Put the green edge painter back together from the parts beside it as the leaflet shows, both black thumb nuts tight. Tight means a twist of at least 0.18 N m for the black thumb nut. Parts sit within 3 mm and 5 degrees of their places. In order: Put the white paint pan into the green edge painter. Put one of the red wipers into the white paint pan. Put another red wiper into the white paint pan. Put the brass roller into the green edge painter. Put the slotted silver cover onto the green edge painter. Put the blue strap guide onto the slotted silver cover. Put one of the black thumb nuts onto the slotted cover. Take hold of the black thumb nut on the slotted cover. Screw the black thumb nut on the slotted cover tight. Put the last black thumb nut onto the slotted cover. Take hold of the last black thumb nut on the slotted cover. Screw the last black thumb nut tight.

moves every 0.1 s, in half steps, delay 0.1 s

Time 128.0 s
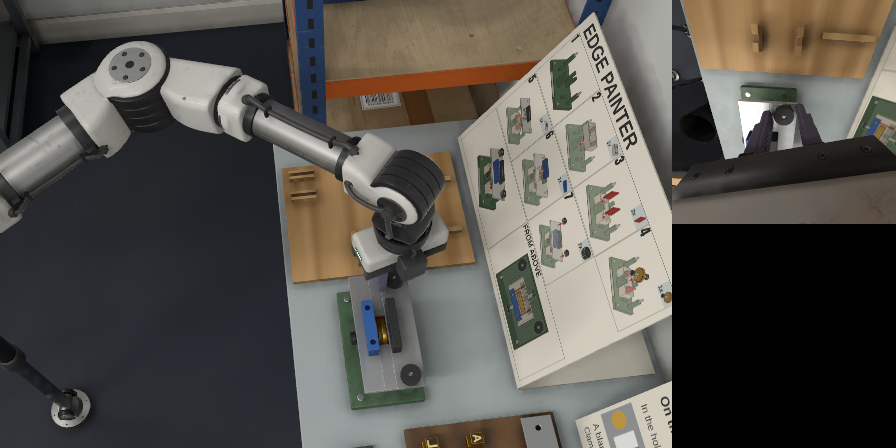C560 R513738364500600500587500549033e433687406

R500500500502374501500
R500500500502376501500e501492498
R500500500500376500500e498484499
R500498500500374500500
R500500500500374500500e498490499
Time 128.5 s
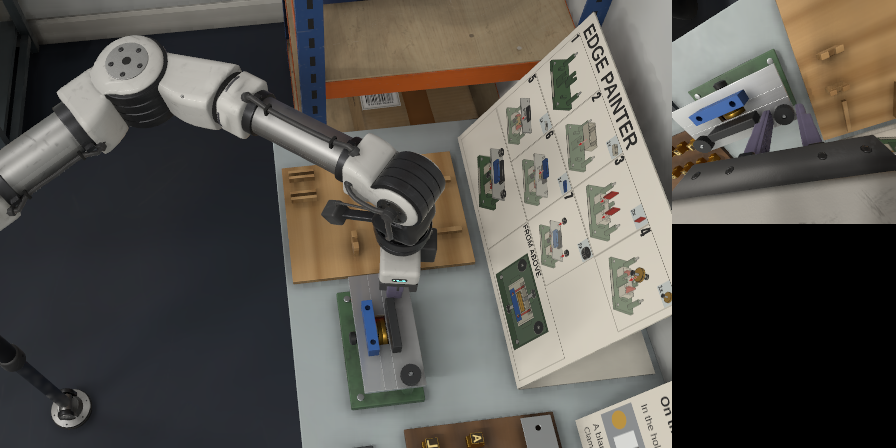C560 R513738364500600500495500600033e432684406

R500500500500374500500
R500500500500376500500e499484498
R498500499500376500500
R500500500502374501500e499484496
R500500500500374500500
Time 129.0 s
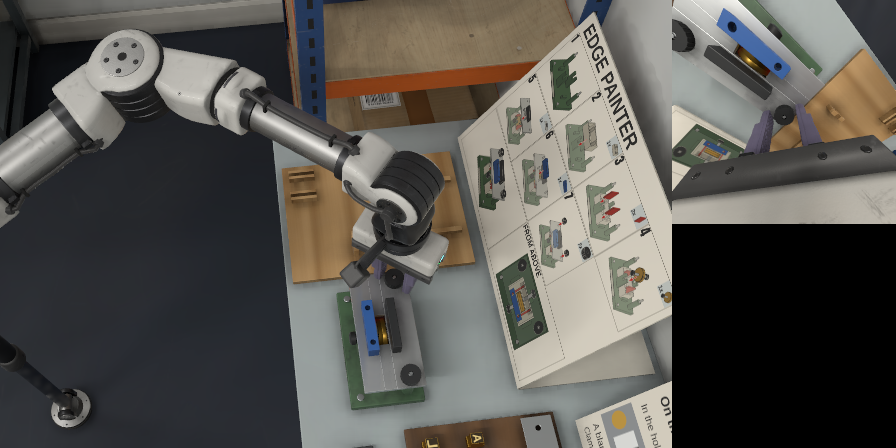C560 R513738364500600500408500540033e432681405

R500500500500374500500e499482496
R500500500500374500500
R500500500502382501487
R500500500500424500500e499488498
R500500500500470500500
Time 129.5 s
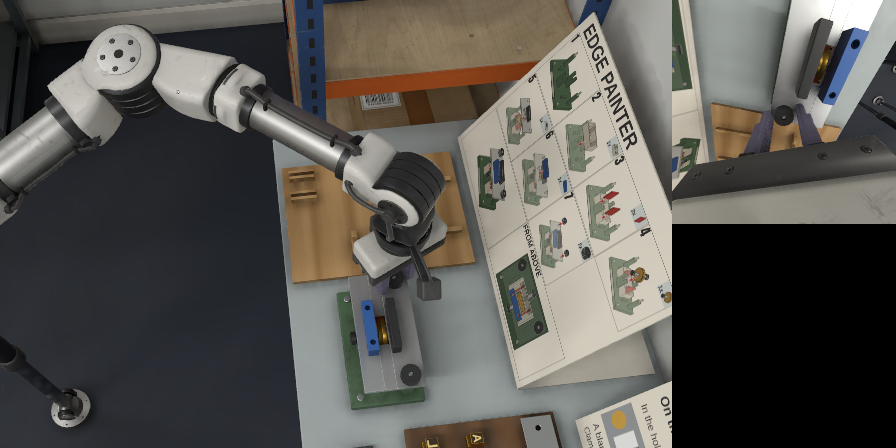C560 R513738364500600501420500439033e432677404

hold
hold
hold
R500500500500508500494
R500500500500550500500
R500500500500594500500e501514504
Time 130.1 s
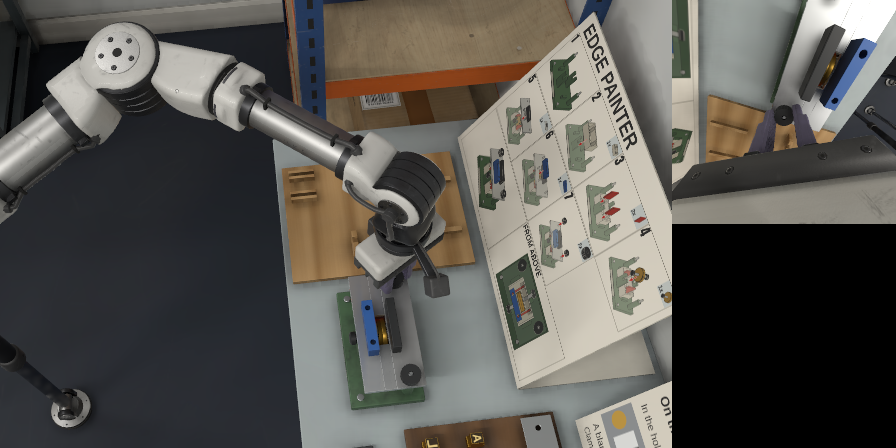C560 R513738364500600501421500439025e432676404

R500500500500620500500
R500500500498624499500e501514504
R500498500498626499500
R500498500498626499500e499510504
R500498500498626499500
